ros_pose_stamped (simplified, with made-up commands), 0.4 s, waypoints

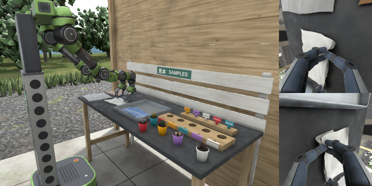R 605 -83 830, -53 0 -85, -85 0 53, 0, tips 0 -5 141, 12 7 145, -12 7 145. L 604 77 830, -52 0 -85, 85 0 -52, 0, tips 0 6 142, 12 -5 144, -12 -5 144. Base. Camera -247 -1469 1320, 57 78 -25, 81 -59 -1
right_pose: {position: {x: 0.6046, y: -0.0833, z: 0.8304}, orientation: {x: 0.682, y: -0.679, z: -0.193, w: 0.193}}
right_gripper: {position: 0.0000}
right_thumb: {thumb_x: 0.0000, thumb_y: -0.0049, thumb_z: 0.1414}
right_index: {index_x: 0.0115, index_y: 0.0065, index_z: 0.1446}
right_middle: {middle_x: -0.0115, middle_y: 0.0068, middle_z: 0.1445}
left_pose: {position: {x: 0.6044, y: 0.0774, z: 0.8303}, orientation: {x: -0.680, y: -0.681, z: 0.193, w: 0.191}}
left_gripper: {position: 0.0000}
left_thumb: {thumb_x: 0.0000, thumb_y: 0.0059, thumb_z: 0.1417}
left_index: {index_x: 0.0115, index_y: -0.0050, index_z: 0.1437}
left_middle: {middle_x: -0.0115, middle_y: -0.0051, middle_z: 0.1436}
base: {forward: 0.0000, left: 0.0000, turn_left: 0.000}

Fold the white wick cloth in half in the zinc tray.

right_pose: {position: {x: 0.6046, y: -0.0833, z: 0.8302}, orientation: {x: 0.682, y: -0.680, z: -0.189, w: 0.190}}
right_gripper: {position: 0.0232}
right_thumb: {thumb_x: 0.0000, thumb_y: -0.0204, thumb_z: 0.1455}
right_index: {index_x: 0.0115, index_y: 0.0186, index_z: 0.1467}
right_middle: {middle_x: -0.0115, middle_y: 0.0187, middle_z: 0.1466}
left_pose: {position: {x: 0.6047, y: 0.0778, z: 0.8308}, orientation: {x: -0.682, y: -0.680, z: 0.190, w: 0.189}}
left_gripper: {position: 0.0235}
left_thumb: {thumb_x: 0.0000, thumb_y: 0.0204, thumb_z: 0.1459}
left_index: {index_x: 0.0115, index_y: -0.0192, index_z: 0.1469}
left_middle: {middle_x: -0.0115, middle_y: -0.0189, middle_z: 0.1468}
base: {forward: 0.0000, left: 0.0002, turn_left: 0.000}
